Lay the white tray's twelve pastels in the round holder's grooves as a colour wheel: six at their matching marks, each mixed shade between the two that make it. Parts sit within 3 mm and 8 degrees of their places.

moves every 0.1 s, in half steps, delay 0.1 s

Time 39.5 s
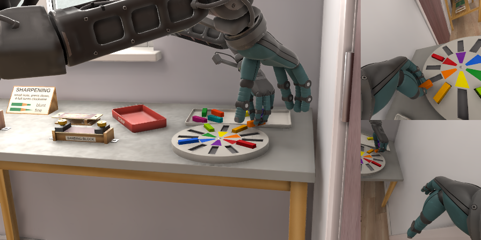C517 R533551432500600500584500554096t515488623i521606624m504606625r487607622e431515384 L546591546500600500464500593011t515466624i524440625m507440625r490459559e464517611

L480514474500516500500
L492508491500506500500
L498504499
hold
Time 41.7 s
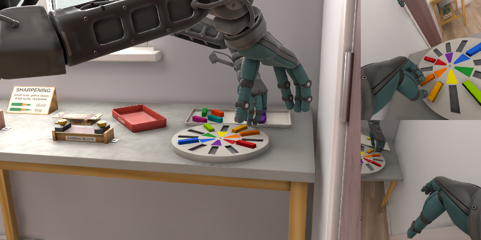C517 R533551432500600500584500554096t515488623i521606624m504606625r487607622e431515384 L543590551500600500471500596023t515472625i524434625m507434626r490460565e462517613

L515504644500478500500e476476534
L517506643500478500500e480480525
L513514630500480500500
L512516608500484500500
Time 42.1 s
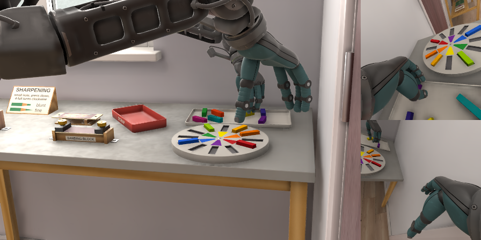C517 R533551433500600500584500554096t515488623i521606624m504606625r487607622e431515384 L547590580500600500457500590022t515472625i524435625m507434626r490460566e457512620

L506516571500490500500
L504510537500494500500
L503506512
hold
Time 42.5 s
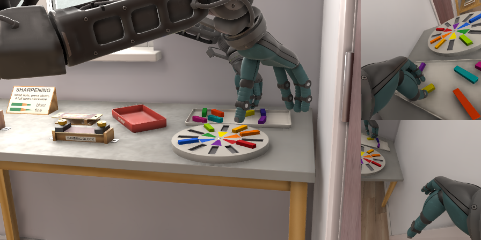C517 R533551433500600500584500554096t515488623i521606624m504606625r487607622e431515384 L548593596500600499450501586022t515472625i524435625m507434626r490460566e456512620

hold
hold
L498506499
L500514500
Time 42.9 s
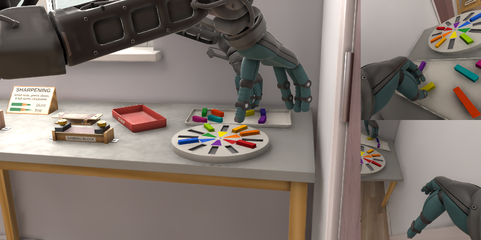C517 R533551432500600500584500554096t515488623i521606624m504606625r487607622e431515384 L549594597500600500449500586022t515472625i524435625m507434626r490460566e456512620

L500520500
L501522498t500494500i500505500m500506500
L500518500
L500510500t500494500i500505500m500506500
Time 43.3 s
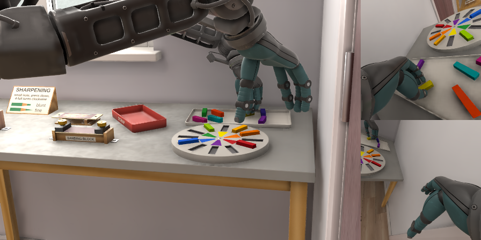C517 R533551432500600500584500554096t515488623i521606624m504606625r487607622e431515384 L549598597500600499449501586017t515469625i524437625m507437626r490460566e457513618

L500504500t500495500i500505500m500506500
Lt500500499m500501500
L497502500502500501500t500494498i499502499m499502498
L497502500t501491497m499502498r500500497
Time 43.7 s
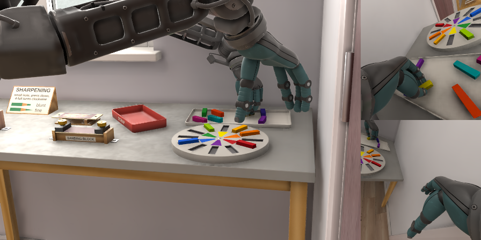C517 R533551432500600500584500554096t515488623i521606624m504606625r487607622e431514384 L549598597500600500449501586012t515468625i524441626m507441626r490460566e458514617

L500496500i499501499m500503499
L500486497i500503499r500500497
L498468493500496500500t501494499r500500497
L491458483500490500500
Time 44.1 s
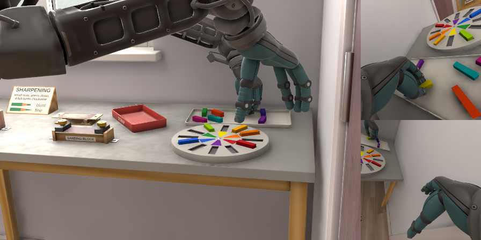C517 R533551432500600500584500554096t515488623i521606624m504606625r487607622e431515384 L548596596500600500449500586011t515466624i524440625m507440626r490460562e457513618

L478464457501474498500
L461478429500460500500t500493498i499503499m499504498r500499498
L451492411500452500500
L450498405498450499500e440518502
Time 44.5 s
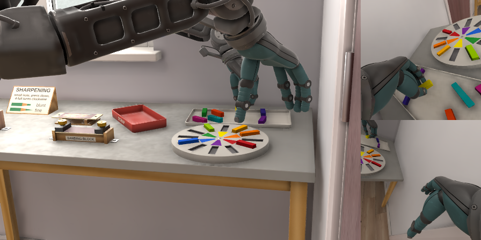C517 R533551432500600500584500554096t515488623i521606624m504606625r487607622e431515384 L543590586499600501432499574011t515467625i524440625m506441626r490459560e449510624

L451500401498450499500e436546478
L449504399497448500500e437560461
L453506407498448499500
L462510425501456498500
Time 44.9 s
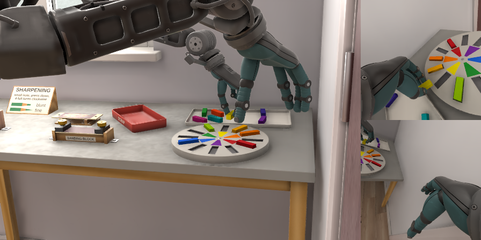C517 R533551432500600500584500554096t515488623i521606624m504606625r487607622e431515384 L533590568499600500413499549011t515467625i524440625m506441626r490459559e436517621

L472514448501468498500
L487514472500482500500
L495510491
hold
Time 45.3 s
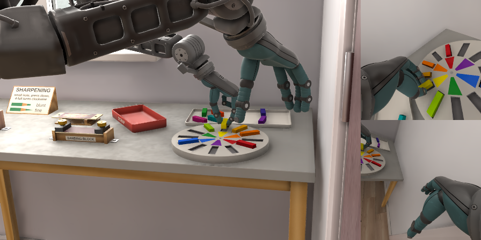C517 R533551432500600500584500554096t515488623i521606624m504606625r487607622e431514384 L527593556500600500403500526011t515467625i524440625m506441626r490459559e429526612

hold
hold
L502502501500504500500
L502504501500506500500
L500508500
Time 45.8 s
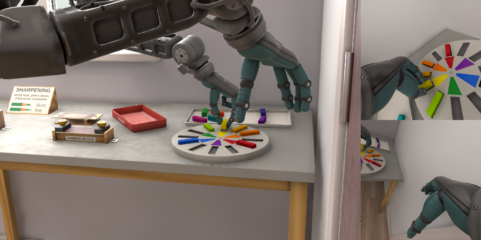C517 R533551432500600500584500554096t515488623i521606624m504606625r487607622e431514384 L527593556500600500404500527011t515467625i524440625m506441626r490459559e429527612

L498512499t500495499m500503499
L498512499t500498500i500501500m500501500
Lt500501500i500499500m500499500
L500502500t500503500i500496500m500497500
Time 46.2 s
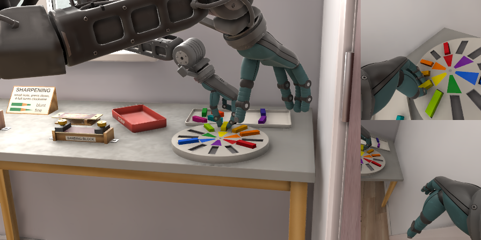C517 R533551432500600500584500554096t515488623i521606624m504606625r487607622e431514384 L527595556500600500404500529012t515467625i524440625m506441626r490459559e429527611

Lt500505500i500495500m500495500
L500496500m500495500r500501503
L502490501r500501505
L501480508500498500500i500499500r500501505
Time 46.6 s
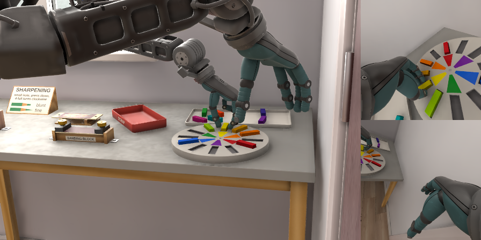C517 R533551432500600500584500554096t515488623i521606624m504606625r487607622e431514384 L527595556500600500404500529021t515472625i524435626m506436626r490459560e429527611

L501472518500492500500r500500504
L498476544500476500500
L496484570501462498500
L493492596500450500500
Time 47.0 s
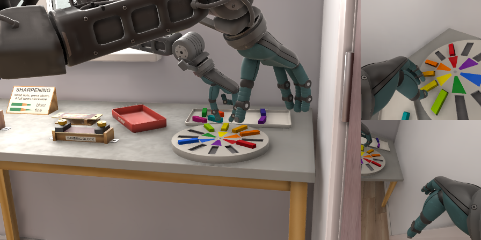C517 R533551432500600500584500554096t515488623i521606624m504606625r487607622e431514384 L527591561500600500402500521023t515472625i524434626m506434626r490460565e427525613

L494496612500444500500
L494502618500440500500
L494508615503440500500
L493514603503446500500e483504492
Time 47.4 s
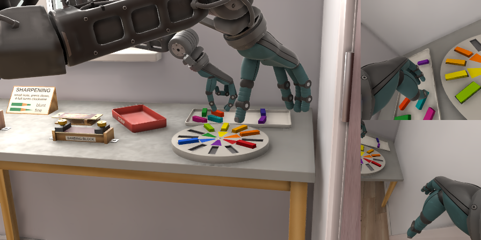C517 R533551433500600500584500554096t515488623i521606624m504606625r487607622e431514384 L526590582500600499402500483023t515473625i524434626m506434626r490460566e419524614

L495518588502454501500e493506492
L497516559500468500500e498506493
L499510530500482500500
L500504510
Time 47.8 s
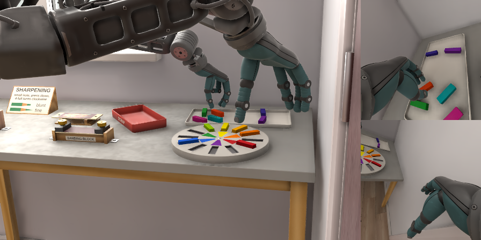C517 R533551433500600500584500554096t515488623i521606624m504606625r487607622e431515384 L525593600500600500412500453023t515473625i524434626m506434626r490460566e417524612

L500502503
hold
hold
L502506497
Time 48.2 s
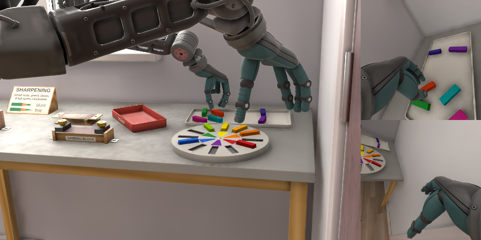C517 R533551432500600500584500554096t515488623i521606624m504606625r487607622e431515384 L525594602500600500414500449023t515473625i524434626m506434626r490460566e417525612

L504512498
L504518498
L503522500t500492500i500506500m500506500
L500518500
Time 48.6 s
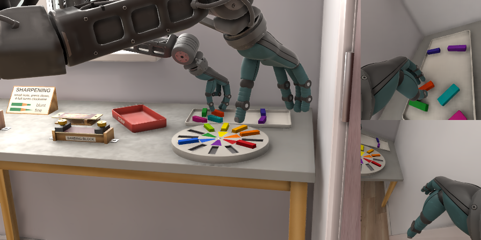C517 R533551432500600500584500554096t515488623i521606624m504606625r487607622e431515384 L526596602500600500414500449023t515472625i524435626m506434626r490460566e417526611

L500510500t500492499i500506499m500506499
Lt500497499i500506499m500506499
L500504500t501494498i499502499m500503499
Lt501491497i499502499r500500497
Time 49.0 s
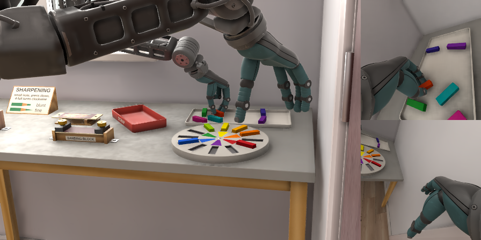C517 R533551433500600500584500554096t515488623i521606624m504606625r487607622e431515384 L526598602500600500414500449012t515467625i524441625m506441626r490460566e418527610

L498502499
L500496500t501492498r500500497
L500486500i499504499m500503498r500500497
L501470496500504500500
